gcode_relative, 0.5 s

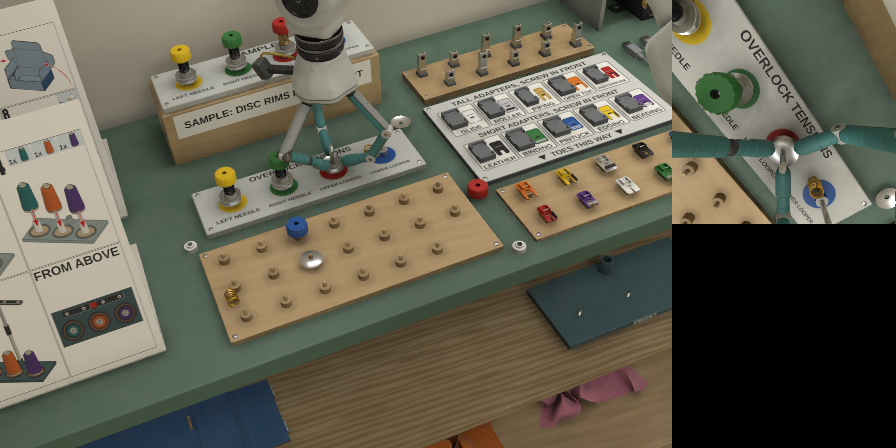R 244 -732 -5, 0 0 -100, -84 -55 0, 22, tips 0 -17 166, 16 9 167, -16 8 167. Base. Camera 368 112 732, -10 -71 -70, -97 22 -9

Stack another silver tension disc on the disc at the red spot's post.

G91 G1 X0.0 Y0.1 Z-0.3 A0.0 B0.0 C0.0 S25.1
M100 (thumb) 0.0 -3.8 0.7
M100 (index) 3.1 2.2 1.1
M100 (middle) -4.3 2.8 1.0
